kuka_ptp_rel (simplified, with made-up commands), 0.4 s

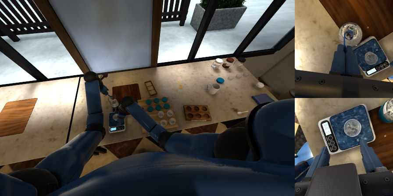R joints -36 15 87 17 -84 -43, 460 139 159, 7 41 -91, 98 -17 0, 66. L joints 2 28 84 3 -101 132, 634 222 237, 19 -5 -98, -72 -69 -10, 6. Torso joints 770. Base. Head -10 57. Camera 99 -12 922, 53 -10 -84, -18 -98 0

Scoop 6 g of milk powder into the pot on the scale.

R: PTP_REL {A1 -0.10, A2 -0.05, A3 0.14, A4 -0.08, A5 -0.04, A6 0.11}
L: PTP_REL {A1 -5.74, A2 5.43, A3 -18.35, A4 -10.47, A5 6.08, A6 3.55}
L: GRIP(0.0)
